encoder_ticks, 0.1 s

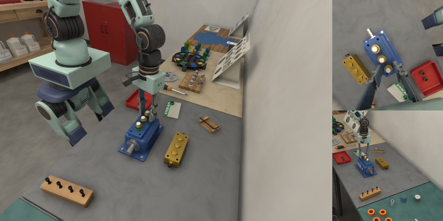R joints 10 25 -2 117 1 38 -87, 445 -85 118, 0 0 -100, -96 27 0, 38. Torso joints 390. Base. Camera 651 -516 541, -22 73 -64, 92 37 10
2164,2334,2030,3384,2060,2475,1058,38,390,0,0,2048

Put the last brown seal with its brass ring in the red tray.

2147,2334,2013,3384,2072,2475,1126,19,390,0,0,2048
